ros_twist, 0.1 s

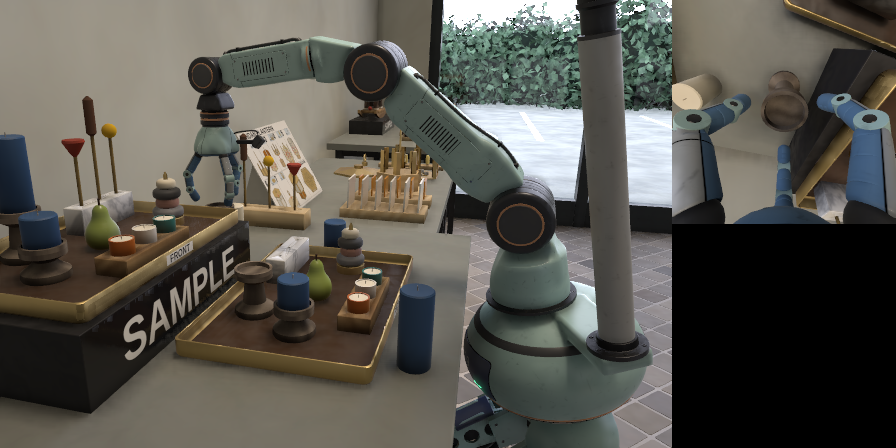R 547 -234 142, 0 0 -100, 54 84 0, 84, tips 0 -50 147, 43 25 147, -43 25 147. Base. Camera 391 941 428, -8 -95 -29, -100 8 1

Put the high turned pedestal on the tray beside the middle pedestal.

twist: {linear: {x: 0.001, y: -0.010, z: -0.079}, angular: {x: 0.00, y: 0.00, z: 0.00}}
gripper: {position: 0.077}
thumb: {thumb_x: 0.000, thumb_y: 0.000, thumb_z: 0.000}
index: {index_x: 0.000, index_y: 0.000, index_z: 0.000}
middle: {middle_x: 0.000, middle_y: 0.000, middle_z: 0.000}
cmd_vel: {linear: {x: 0.000, y: 0.000}, angular: {z: 0.00}}
